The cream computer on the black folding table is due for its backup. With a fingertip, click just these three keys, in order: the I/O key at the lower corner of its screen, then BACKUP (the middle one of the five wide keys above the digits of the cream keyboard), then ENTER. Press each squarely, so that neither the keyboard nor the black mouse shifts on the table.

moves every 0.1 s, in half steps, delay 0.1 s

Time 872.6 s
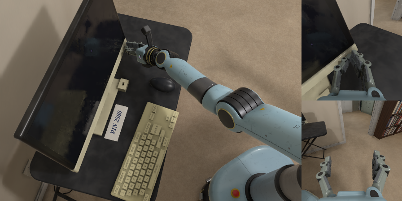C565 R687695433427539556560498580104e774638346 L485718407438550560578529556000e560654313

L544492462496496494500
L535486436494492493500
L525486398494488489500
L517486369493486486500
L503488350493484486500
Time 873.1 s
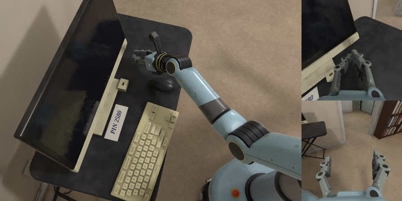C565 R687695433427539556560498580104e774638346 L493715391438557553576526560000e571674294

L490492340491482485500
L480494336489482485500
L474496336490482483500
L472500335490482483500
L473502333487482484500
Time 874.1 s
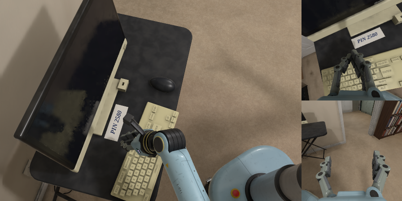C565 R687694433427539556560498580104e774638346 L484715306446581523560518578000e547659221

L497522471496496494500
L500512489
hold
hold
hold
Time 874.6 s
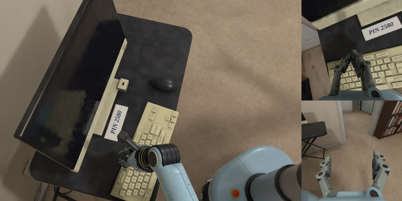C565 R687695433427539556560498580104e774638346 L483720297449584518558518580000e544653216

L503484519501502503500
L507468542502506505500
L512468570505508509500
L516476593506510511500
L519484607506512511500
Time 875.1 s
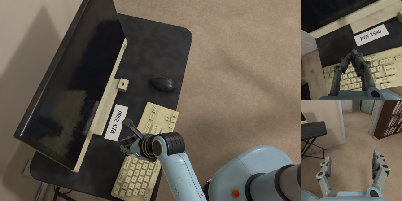C565 R687694433427539556560497580104e774638346 L485715308446581523560519577000e546658221

L521488608506512511500
L521492608508512512500
L521496606508512512500
L520498605508512512500
L519500607508512512500
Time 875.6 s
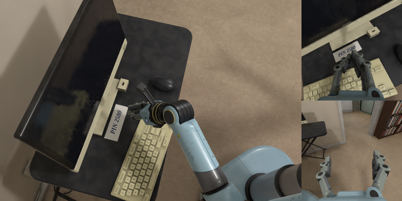C565 R687694433427539556560498580104e774638346 L490712338441573534567521571000e560677247

L519502607505512513500
L519502607506512511500
L519504607508512512500
L517506606508512512500
L513508607508512512500
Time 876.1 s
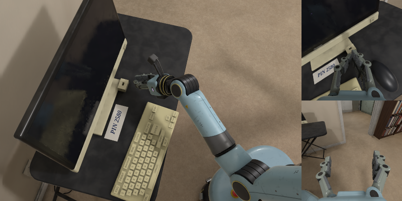C565 R687695433427539556560498580104e774638346 L495713368438564545572525565000e571681273

L509508605508512512500
L503510605508512512500
L495510602506512511500
L484512586505512509500
L477512566506510507500
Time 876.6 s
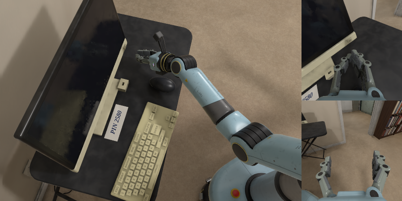C565 R687695433427539556560498580104e774638346 L496715398437554555576529558000e573673296

L473510539505506504500
L475508520503504503500
L483506506
hold
L498502495
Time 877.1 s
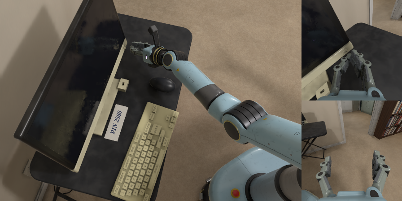C565 R687695433427539556560498580104e774638346 L490717406437550560577531556000e566662308

hold
hold
L496500500
L491500501
L488500502503500499500
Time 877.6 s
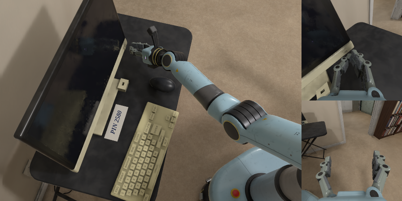C565 R687695433427539556560498580104e774638346 L490718406437550560577530556000e565662308

L489502500
L489500500
L488500502
L488500502
L488502502
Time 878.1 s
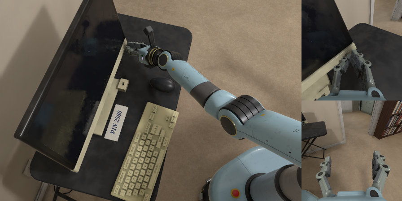C565 R687695433427539556560498580104e774638346 L487718406438550560578529556000e562659310

L488500502
L490500503
L493500501
L501500498
hold
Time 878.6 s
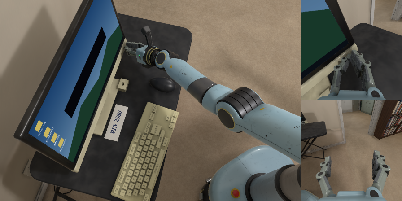C565 R687695433427539556560498580104e774638346 L485718407438550560578529556000e560654313

hold
L500498500
hold
hold
L508498497
L519496495
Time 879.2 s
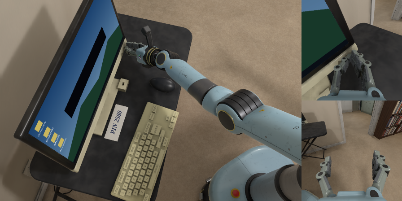C565 R687695433427539556560498580104e774638346 L485718407438550560578529556000e560655312

L527494492
L527494492
L520496493
L510498496
hold
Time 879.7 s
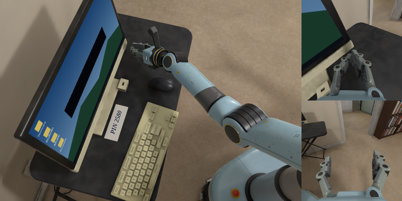C565 R687695433427539556560498580104e774638346 L491717405438550560578529556000e566664306

L502498501
hold
hold
L516496483499498497500
L531492461496494494500
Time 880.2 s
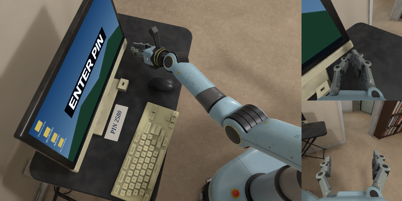C565 R687695433427539556560498580104e774638346 L492717405438550560577529556000e567665306

L530490428495492491500
L517486405495490491500
L503490393494488489500
L493492391494488489500
L488494391493488491500
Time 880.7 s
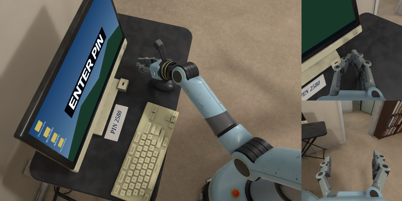C565 R687695433427539556560498580104e774638346 L497714382438559552575525562000e574677287

L484494392491488490500
L481496393492488488500
L479496392494488489500
L477498391493488491500
L477498391491486490500
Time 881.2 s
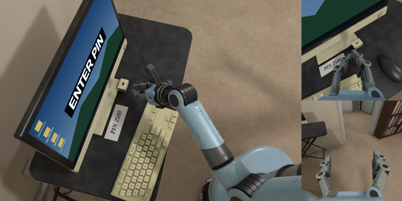C565 R687695433427539556560498580104e774638346 L492712353439568541570522568000e568681264

L479500392492486488500
L479502392492488488500
L478504390492488488500
L478506390492488488500
L479510392492488488500
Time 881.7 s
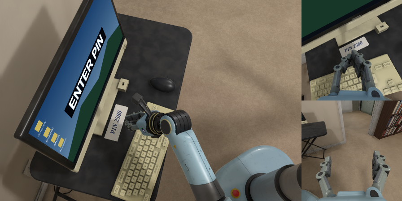C565 R687695433427539556560498580104e774638346 L487713323443576530564520574000e556672238

L480512395491488490500
L483516409493488491500
L488520428495490491500
L492524451496494494500
L496524472497496497500
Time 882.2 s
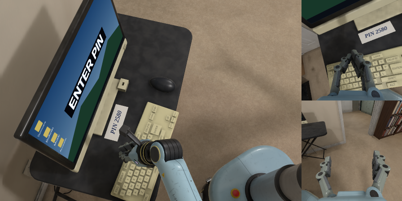C565 R687694433427539556560498580104e774638346 L483717301447582520559519579000e545654218

L498514488
hold
hold
hold
L498504499
L498508499
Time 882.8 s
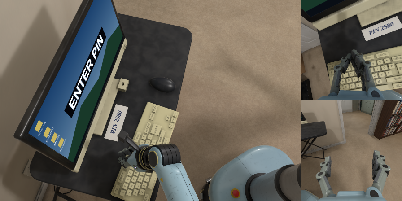C565 R687695433427539556560498580104e774638346 L483720297448583518558519579000e545654217

L501510498498498499500
L501510498
L500508500
L500508500
L500510500
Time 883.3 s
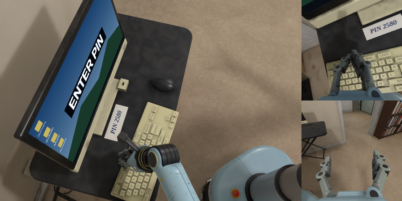C565 R687695433427539556560498580104e774638346 L482723297448584517557519580000e546656218

L501510498
L501508498
L500508500
L498510499
L500510500
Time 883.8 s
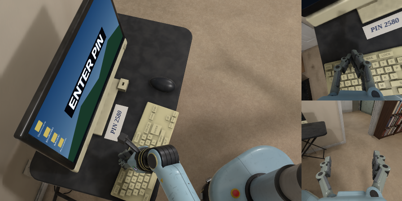C565 R687695433427539556560498580104e774638346 L482726297448584517557519580000e548658219

L500506500
L500504500
L500498500
hold
L500500500
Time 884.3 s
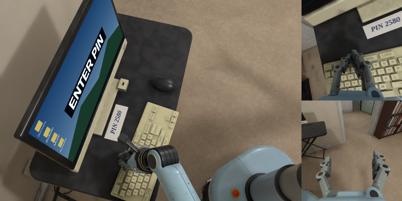C565 R687695433427539556560498580104e774638346 L482726297448584517557519580000e549659219

hold
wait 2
L505480504500502500500
L512460513500506500500
L529456534501510498500
L546466556501510498500
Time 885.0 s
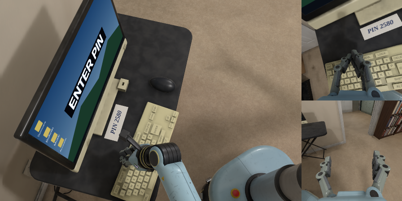C565 R687694433427539556560498580104e774638346 L484721299448584519560519578000e547657218

L554480568498510499500
L559492574498512499500
L560502574500512500500
L557508571500512500500
L550512562501510498500
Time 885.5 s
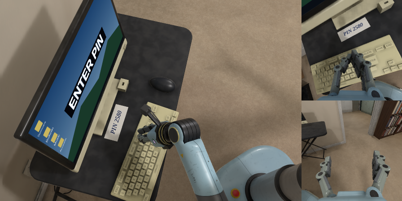C565 R687694433427539556560498580104e774638346 L500718318451584524568519571000e557670230

L542516550501508498500
L527516530500506500500
L512512513
L505508504
hold
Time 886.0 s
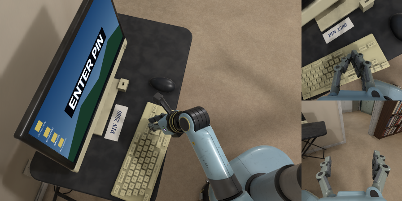C565 R687695433427539556560498580104e774638346 L507721327453584526572519567000e569679241

hold
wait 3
L500504500502502501500
L500508500
L503510499
L502510501
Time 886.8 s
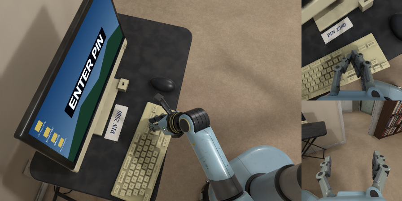C565 R687695433427539556560498580104e774638346 L508723328453584527572519567000e569680241

L502510501
L500508500
L500508500
L500508500
L500506500
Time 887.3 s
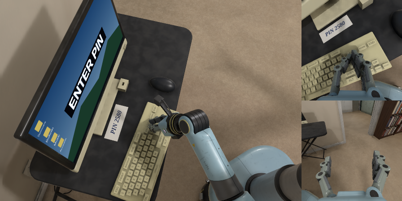C565 R687695433427539556560498580104e774638346 L508725328453584527572519567000e571680242

L500506500
hold
L500504500
L500500500
hold
hold
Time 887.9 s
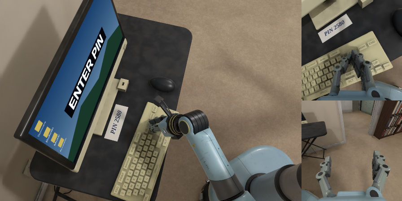C565 R687695433427539556560498580104e774638346 L508727328453584527572519567000e571680242

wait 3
L503476499
L506448496502500501540
L517424490502500501540
L527410481500500500540
L540408475498500499540
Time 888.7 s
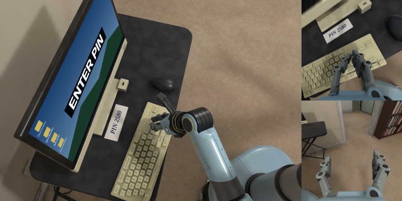C565 R687695433427539556560498580104e774638346 L510717327453584528572518567009e568679239

L546416473500498500540
L540434475500498500540
L532454481498500499540
L517476490498500499540
hold
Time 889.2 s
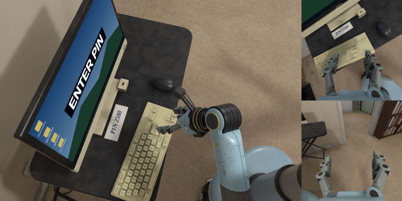C565 R687695433427539556560498580104e774638346 L520697321453584528572518567078e564675232

hold
hold
hold
hold
hold
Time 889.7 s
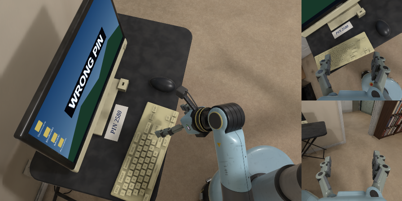C565 R687695433427539556560498580104e774638346 L521696320453584527572519567104e564675232

hold
hold
hold
hold
hold
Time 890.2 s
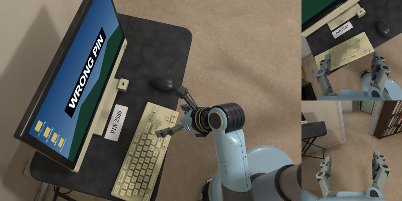C565 R687695433427539556560498580104e774638346 L521696320453584527572519567104e564675232

done
